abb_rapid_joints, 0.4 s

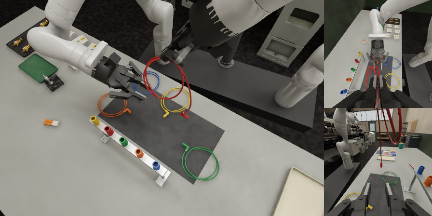R joints -3 33 24 101 -66 102 -39, 475 -190 214, -5 94 -35, 100 5 -1, 32. L joints 33 23 6 51 -35 85 56, 471 -93 406, 2 -62 -79, -100 -4 1, 3. Camera 720 27 678, -41 -25 -88, -44 89 -5
T_ROB_R: MoveAbsJ [-2.8,33.0,24.2,100.7,-66.2,102.5,-38.9], vmax, fine, tool0;
T_ROB_R: g_MoveTo 32.0;
T_ROB_L: MoveAbsJ [33.0,22.8,6.2,51.2,-34.9,85.4,55.9], vmax, fine, tool0;
T_ROB_L: g_MoveTo 3.1;

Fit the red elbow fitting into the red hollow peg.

T_ROB_R: MoveAbsJ [-2.7,33.5,23.7,101.7,-67.1,102.1,-37.6], vmax, fine, tool0;
T_ROB_L: MoveAbsJ [33.0,23.0,6.2,51.1,-34.9,85.5,55.9], vmax, fine, tool0;
T_ROB_L: g_MoveTo 0.1;
